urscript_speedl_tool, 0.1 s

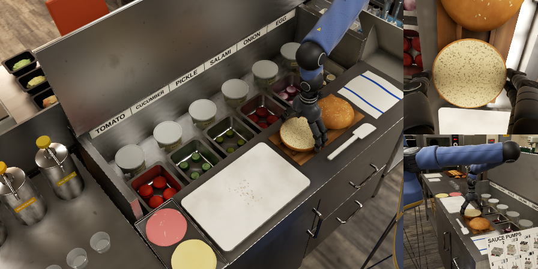R 290 1224 1003, 0 100 0, 66 0 -75, 152, tips 0 -94 175, 15 84 178, -15 86 178. Base. Camera 1369, -5 77 64, 100 7 0

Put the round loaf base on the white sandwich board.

speedl(in_tool([0.000, 0.000, 0.000, 0.00, 0.00, 0.00]), a=5)
rq_move(23)
set_thumb([0.000, 0.033, 0.014])
set_index([0.000, -0.043, -0.001])
set_middle([0.000, -0.042, -0.001])
set_base([0.000, 0.000, 0.00])
